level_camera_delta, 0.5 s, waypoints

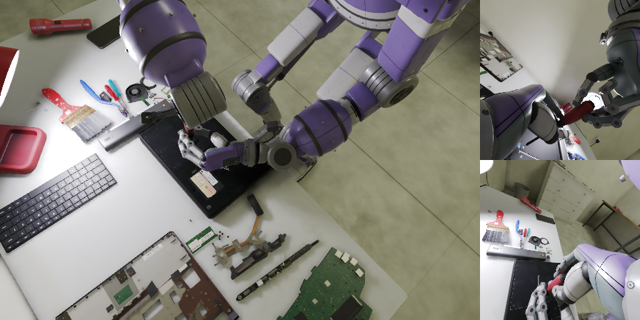R -64 625 413, -1 100 -3, -16 3 99, 13, tips 15 34 123, 23 62 125, 6 63 125, -10 38 59. L -71 681 412, -80 2 60, 60 5 80, 10, tips 16 -30 125, 21 -54 126, 4 -55 125, -10 -35 99. Base. Camera 788, 7 89 45, 100 -8 0

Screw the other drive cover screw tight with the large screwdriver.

R500508500500500500487t503525490i498488496m499486494r500500500 L501500500500500500499t500500500i500500500m500500500r500500499 B500500500
